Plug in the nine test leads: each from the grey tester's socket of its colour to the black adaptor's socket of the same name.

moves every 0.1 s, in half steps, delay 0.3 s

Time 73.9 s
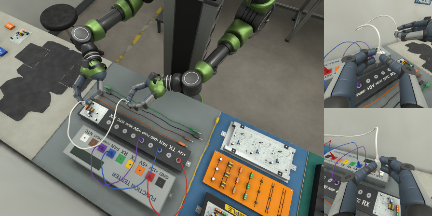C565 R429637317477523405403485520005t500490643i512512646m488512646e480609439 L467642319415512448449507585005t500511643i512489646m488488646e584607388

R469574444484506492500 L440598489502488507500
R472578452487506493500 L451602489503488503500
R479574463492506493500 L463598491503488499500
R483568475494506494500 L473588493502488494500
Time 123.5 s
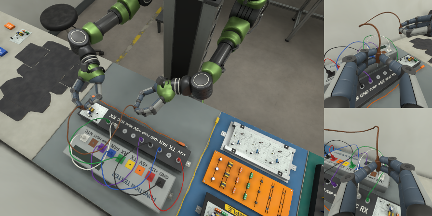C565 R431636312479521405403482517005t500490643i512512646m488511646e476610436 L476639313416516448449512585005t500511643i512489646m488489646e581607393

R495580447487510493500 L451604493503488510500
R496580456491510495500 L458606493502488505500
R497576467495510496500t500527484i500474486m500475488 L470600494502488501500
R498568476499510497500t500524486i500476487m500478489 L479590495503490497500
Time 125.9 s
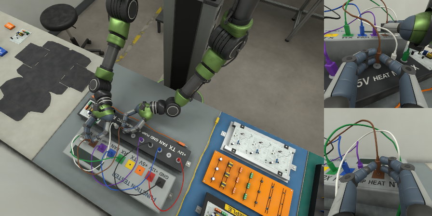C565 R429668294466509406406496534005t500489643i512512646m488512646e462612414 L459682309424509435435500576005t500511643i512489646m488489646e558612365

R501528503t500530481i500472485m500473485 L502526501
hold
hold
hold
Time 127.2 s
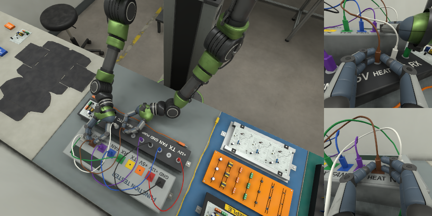C565 R429672294466509406406496534015t500483645i512517646m488515646e461612412 L459685310424508435435501576011t500514643i512486647m488487646e555612363

R527476567t500502499m500502500 L557478548m500497500
R534468589499500502500m500499500 L573470562499502502500m500498500
R532468588504496506500m500498500 L569468556497506497500t500502501i500497500m500498500
R526474575509490512500i500499499 L557472542496512494500t500503502
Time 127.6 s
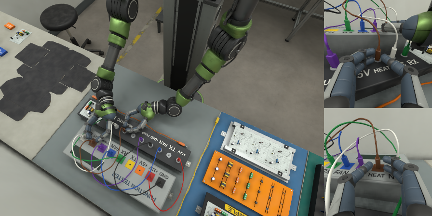C565 R430670299466510406406496534022t500480646i512519647m488520647e464612419 L463683313424509435435501576013t500514643i512485646m488484647e562612368

R518480562514486515500 L546476527493516489500t500504502
R512484555519486517500t500496500i500504500m500504500 L543480517493516485500t500507502i500495500m500496500
R510484556523486519500t500487500i500513500m500512500 L543482515494516481500t500515501i500487500m500487500
R509486558527486520500t500479500i500521500m500520500 L547482512493514478500t500522501i500480500m500480500
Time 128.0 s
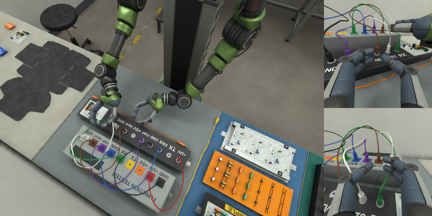C565 R436666313470512406405490529020t500481645i512518647m488518647e472611433 L473678321421510439439504579017t500516644i512482647m488482647e575611378

R506486560529488521500t500474500i500526500m500525500 L550482509494514476500t500526500i500474500m500474500
R502488560532488522500t500473500i500528500m500528500 L553484506493512472500t500528500i500472500m500472500
R498492559535488521500t500476500i500524500m500525500 L555484500494512470500t500524500i500475500m500475500
R494494559539488522500m500516499 L556486499493510466500
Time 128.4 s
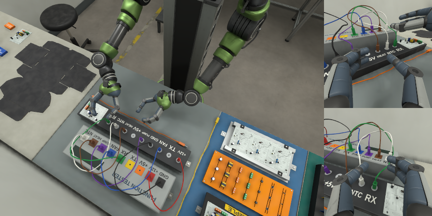C565 R437664322475522406405476519056t500462646i512536647m488536647e479609441 L480676323418517446448513584056t500537646i512464647m488464647e580608388

R491498561541490523500i500508499m500508499 L558488493494510462500m500492499
R487498561543490524500 L559488489495508460500
R485502560543490524500 L562490486496508458500
R481502559544490524500 L563492484496508456500
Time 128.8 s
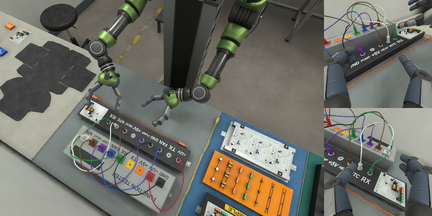C565 R437663332478539410408462506103t500439646i512559647m488559647e485607445 L489673323419531451457525587103t500560646i512441647m488441647e580605398

R479506558545490522500 L564494480495510454500
R477508558545490522500 L563496478496510452500
R474512555544488520500 L564498474498510451500
R473514552544488520500 L563500473499510449500
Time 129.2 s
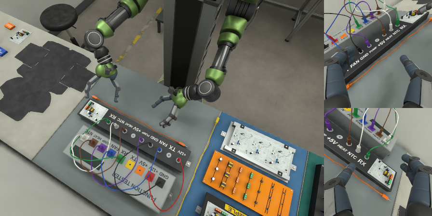C565 R434664342477557421414450489104t500438646i512561647m488560647e488605447 L500672321426548454469537588104t500561646i512440647m488440646e576604404

R472518549543488517500 L561502471499510449500
R472518549543488517500 L558504470501510449500
R472522548543488515500 L555506471500510451500
R472522543543488515500 L552510472500510451500
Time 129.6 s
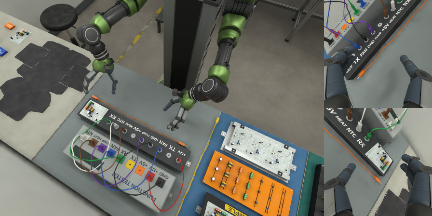C565 R430666351475572435421446471105t500438646i512561647m488560647e487606446 L510673317439567458486544589104t500561646i512440647m488440646e574604403

R473526539544486514500 L549512471500510451500
R474528537542486513500 L546514472501510449500
R475530534543486511500 L542518472503510450500
R477532530543486511500 L538520475503512450500
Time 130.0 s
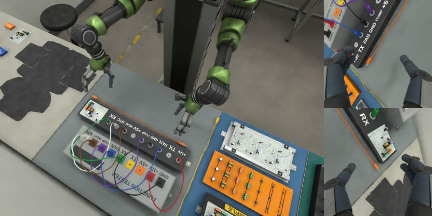C565 R425670359472583452429449452105t500438646i512561647m488560647e483608443 L520674312457582461504545589104t500561646i512440647m488440646e573606398

R478532526543484511500 L534522476503512450500
R479534522541484510500 L529526478503512450500
R483536519542484508500 L525528483503512450500
R486536516542484508500 L520530486505512451500
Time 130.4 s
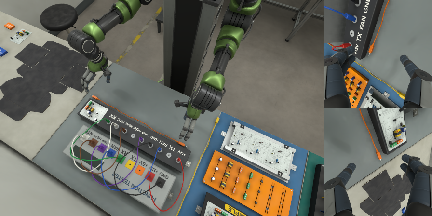C565 R421676364470591470437458435105t500438646i512561647m488560647e478610438 L527678308480591464522540589104t500561646i512440647m488440646e572609389

R490534511538484507500 L514530490503512455500
R492532510533486508500 L509528493503510461500
R495526507528488506500 L508524496503510467500
R499520504521490505500 L504520499502508475500
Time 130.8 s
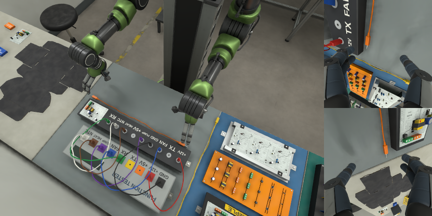C565 R418682367467594489446472421105t500438646i512561647m488560647e472611432 L531683305503594467538530588104t500561646i512440647m488440646e569611379

hold
R501506503506496502500
hold
hold
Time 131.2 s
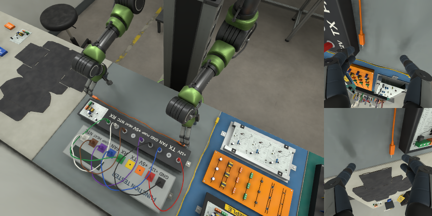C565 R417686368465594500451481415105t500438646i512561647m488560647e469612428 L532687304516593468546522586104t500561646i512440647m488440646e566612374

hold
hold
hold
R498512506505500498500 L501512503504504495500
R493524508508500494500 L502522505509506493500
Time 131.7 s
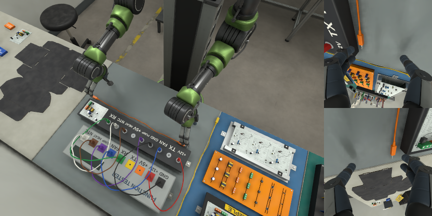C565 R417686368465594500452482414105t500438646i512561647m488560647e468612428 L532687305517593468547521586104t500561646i512440647m488440646e566612374

R493532508511500493500 L502530505512506491500
R496530505511500493500 L501528504511504493500
R499522502 L501520503
R501512503505500498500 L501512504505500498500
R506506508 L505508510
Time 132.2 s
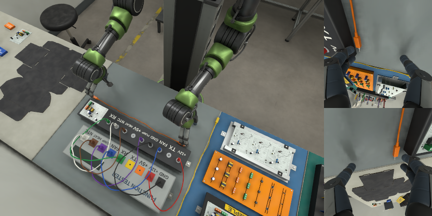C565 R417690369467594504452487413105t500438646i512561647m488560647e466612424 L532690305520594471550516585104t500561646i512440647m488440646e564612371

R510500514t500504500i500495500m500496500 L509506516t500497500i500503500m500505500
R510498519t500511500i500487501m500488500 L511504517t500490499i500511499m500511500
R512498521t500511500i500486501 L509504516497500503500t500493501i500507501m500507501
R512498521t500511500i500487501m500488500 L509502516t500480500i500520502m500515501
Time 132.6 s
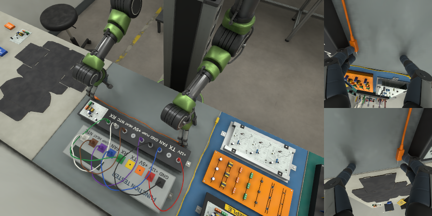C565 R417692370469595507451490413105t500439646i512562646m488560647e466612423 L532692305522594475551511586103t500559646i512439647m488440646e563612369

R512498521t500511500i500501500m500488500 L509502516t500467497i500532502m500524500
R510500519t500511500i500503500m500488500 L511504517t500464495i500536501m500526499
R508498513t500511500m500488500 L511506517t500511499i500510500m500494499
R504490506497500501500t500512500m500488500 L507498509500500500500i500500499
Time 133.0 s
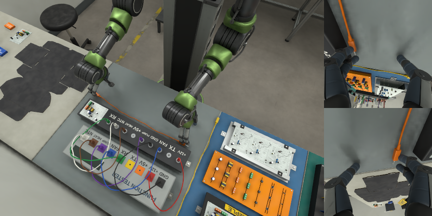C565 R418692373469595507451490413081t500451646i512552647m488547647e468612426 L533692307520594473550513585083t500546646i512440646m488453647e565612372

R499480496493498502500t500512500i500499500m500488500 L498482495497500503500i500489499
R493476478487498495500t500512500m500488500 L485476488500502513500t500513500
R486478463481496487500t500513500m500488500 L474476482505504523500t500504500i500497500
R481480451478496479500t500504499i500495501m500497500 L467480480509504529500
